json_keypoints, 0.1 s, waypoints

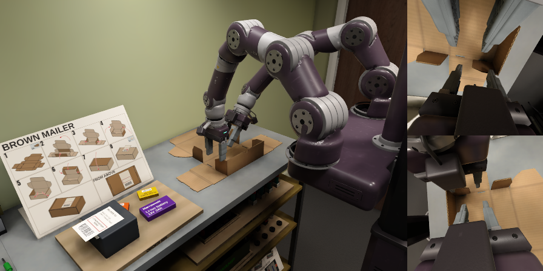R 489 46 95, 2 63 -78, 100 -1 2, 36. L 469 122 77, -2 0 -100, -100 0 2, 58. Base. Camera -253 846 682, 66 -60 -46, -69 -73 -3
{"right": {"points": [486.0, -29.0, 188.8, 460.8, 46.7, 94.8, 516.7, 46.0, 95.9]}, "left": {"points": [472.0, 121.7, 197.1, 430.0, 121.8, 78.0, 508.4, 121.9, 76.2]}, "base": [0.0, 0.0, 0.000]}

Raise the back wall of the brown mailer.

{"right": {"points": [435.0, -29.8, 189.9, 411.6, 49.7, 99.4, 462.8, 49.6, 100.6]}, "left": {"points": [469.8, 122.7, 189.7, 429.9, 122.5, 70.0, 508.1, 123.4, 69.5]}, "base": [0.3, 0.0, 0.000]}
